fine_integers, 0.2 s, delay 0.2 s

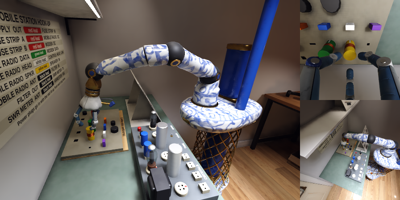R 713 -91 107, 21 -6 -98, 69 71 10, 45, tips 0 -31 147, 26 15 147, -27 15 146. Base. Camera 756 566 497, -45 -80 -40, -88 48 3
71261,-9053,10660,11114,27004,333,4459,0,-3065,14678,2575,1492,14661,-2650,1502,14626,0,0,0

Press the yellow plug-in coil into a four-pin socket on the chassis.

71144,-9107,9798,11115,27003,333,4455,0,-3005,14616,2607,1510,14671,-2674,1477,14660,7,-12,0
